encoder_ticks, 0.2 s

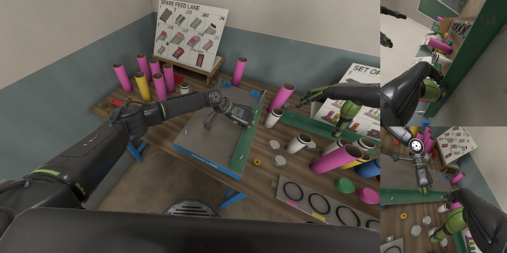R joints -26 82 49 127 93 -76 8, 364 -350 296, 0 0 -100, 91 42 0, 96, tips 15 -12 123, 21 106 124, 4 106 125, -13 107 122, -28 104 102. L joints 66 -1 -84 60 113 -41 -88, 470 -224 98, 24 -44 -86, 48 83 -29, 0, tips 14 -40 124, 23 -53 126, 5 -54 127, -9 -37 58, -21 -40 53. Torso joints 473. Base. Head 3 55. Camera 95 0 611, 57 3 -82, 5 -100 0
1751,2977,2607,3491,3103,1180,2134,96,15,-12,123,21,106,124,4,106,125,-13,107,122,-28,104,102,2796,2034,1097,2736,3337,1583,1042,0,14,-40,124,23,-53,126,5,-54,127,-9,-37,58,-21,-40,53,473,0,0,2048,2081,2672

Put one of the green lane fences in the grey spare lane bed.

1751,2977,2607,3491,3103,1181,2134,96,15,-12,123,21,106,124,4,106,125,-13,107,122,-28,104,102,2795,2033,1098,2735,3338,1582,1040,4,14,-37,124,23,-56,126,5,-57,127,-10,-37,58,-21,-40,54,473,0,0,2048,2082,2672
